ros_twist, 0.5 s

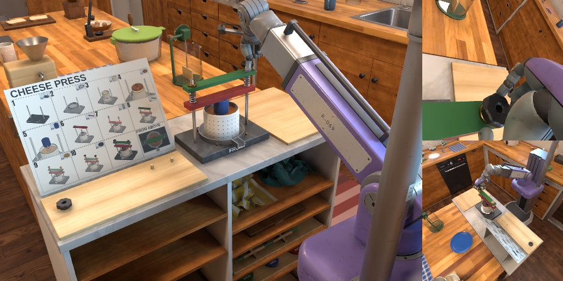R 646 -5 228, -2 0 -100, 83 -56 -1, 22, tips 16 18 107, 16 77 105, 7 32 77, -8 30 71, -17 30 60. Camera -383 698 698, 76 -42 -50, -50 -87 -3

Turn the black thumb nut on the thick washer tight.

twist: {linear: {x: 0.003, y: -0.002, z: 0.001}, angular: {x: 0.01, y: 0.00, z: 2.24}}
gripper: {position: 0.018}
thumb: {thumb_x: 0.002, thumb_y: 0.008, thumb_z: -0.004}
index: {index_x: 0.003, index_y: -0.010, index_z: 0.000}
middle: {middle_x: -0.002, middle_y: 0.007, middle_z: 0.016}
ring: {ring_x: 0.000, ring_y: 0.003, ring_z: 0.012}
little: {little_x: -0.002, little_y: 0.005, little_z: 0.018}
